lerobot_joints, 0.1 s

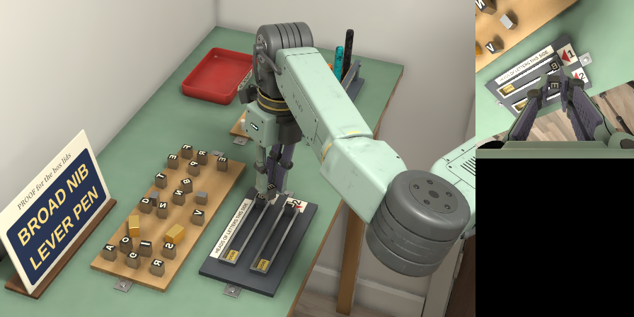R joints -50 99 77 128 78 95 -19, 595 -88 877, 6 3 -100, -86 -51 -7, 16. Torso joints 600. Base. Camera 753 871 1685, -9 -78 -62, -99 10 1
{"j1.pos": -50.3, "j2.pos": 99.4, "j3.pos": 76.9, "j4.pos": 127.6, "j5.pos": 78.2, "j6.pos": 95.3, "j7.pos": -19.4, "grip.pos": 14, "t1.pos": 599.9, "forward.pos": 0.0, "left.pos": 0.0, "turn_left.pos": 0.0}

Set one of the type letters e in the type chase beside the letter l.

{"j1.pos": -53.8, "j2.pos": 95.6, "j3.pos": 74.4, "j4.pos": 131.0, "j5.pos": 79.6, "j6.pos": 97.4, "j7.pos": 5.7, "grip.pos": 11, "t1.pos": 601.1, "forward.pos": 0.0, "left.pos": 0.0, "turn_left.pos": 0.0}
